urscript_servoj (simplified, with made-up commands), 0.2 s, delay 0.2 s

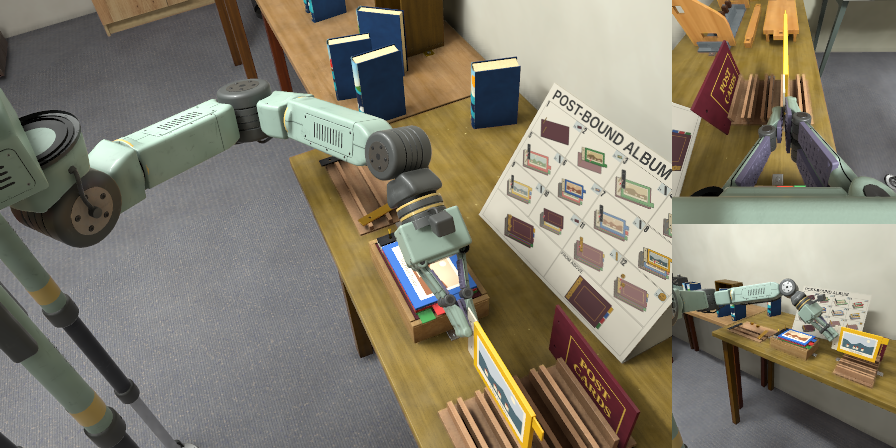R joints -27 76 82 111 78 51 28, 591 -414 122, -19 -80 -58, -97 24 -1, 2. Torso joints 591. Camera 281 -781 817, 28 65 -71, 84 -53 -15
servoj([-0.4667, 1.3249, 1.4326, 1.9380, 1.3697, 0.8980, 0.4805])
rq_move(251)
set_torso([0.591])

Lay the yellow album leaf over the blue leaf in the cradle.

servoj([-0.5477, 1.3635, 1.3202, 1.9188, 1.1735, 1.0488, 0.4939])
rq_move(255)
